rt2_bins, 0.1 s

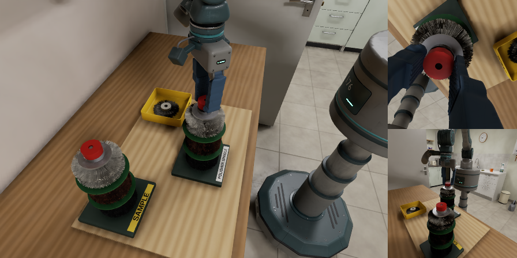R 626 213 1105, 1 0 -100, 53 -85 0, 34. Camera 604 626 1443, 7 -67 -74, -99 -11 1

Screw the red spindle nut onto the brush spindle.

0 128 128 128 128 128 128 129
